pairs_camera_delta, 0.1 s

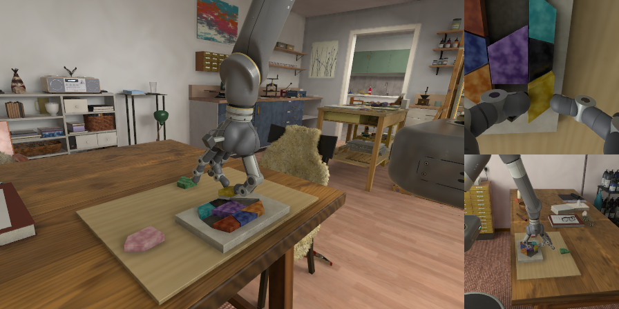R -3 84 633, -10 94 33, -72 -30 63, 21, tips 0 -25 158, 30 100 173, 0 20 160, -30 106 172. Camera 1070, 4 -96 -27

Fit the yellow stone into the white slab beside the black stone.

position x=+2 y=-1 z=+2 grip=-14 thumb thumb_x=+0 thumb_y=+3 thumb_z=-2 index index_x=+0 index_y=+0 index_z=+0 middle middle_x=+0 middle_y=-5 middle_z=-2 ring ring_x=+0 ring_y=+5 ring_z=-4
